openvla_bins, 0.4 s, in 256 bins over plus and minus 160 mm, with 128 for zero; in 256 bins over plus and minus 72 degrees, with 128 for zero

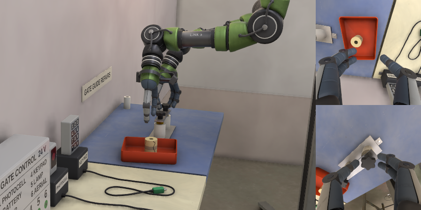R 29 -2 1953, -4 96 28, 73 -17 66, 42, tips 0 -30 145, 12 29 146, -12 30 146. L -29 29 1643, -5 96 27, -12 27 -96, 55, tips 0 37 145, 12 -35 146, -12 -35 147. Base. Camera 633, 4 -96 -27

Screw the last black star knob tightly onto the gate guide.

128 128 127 131 49 106 92 128 128 128 128 128 128 128 128 128 128 128 128 128 128 128 111 128 128 128 128 128 128 128 128 128 128 128 128
